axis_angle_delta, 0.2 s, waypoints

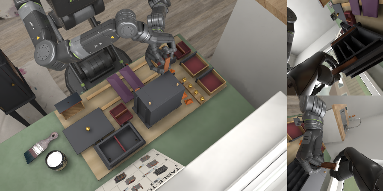R 588 70 1079, 57 0 -82, -1 100 0, 13, tips 15 28 124, 15 67 125, 7 44 75, -10 41 66, -21 39 59. L 588 70 1006, 100 0 -4, 0 100 0, 20, tips 15 -29 124, 24 -63 126, 6 -64 125, -10 -41 58, -21 -39 53. Base. Camera 967 -325 1887, -34 26 -90, 59 81 1

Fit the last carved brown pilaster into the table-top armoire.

right position: 0.0 0.0 0.0; rotation: 0.74 -0.66 0.16 0.1; gripper: 0.7; thumb: 0.0 0.4 0.0; index: 0.0 -0.5 0.0; middle: 0.0 0.0 0.0; ring: 0.0 -0.1 -0.1; little: 0.0 0.0 -0.1
left position: 0.0 0.0 0.0; gripper: 0.5; thumb: 0.1 -0.9 -0.2; index: -0.1 0.5 -0.1; middle: 0.0 0.3 -0.1; ring: 0.0 0.0 0.0; little: 0.0 -0.1 -0.1
base: 0.0 0.0 0.0
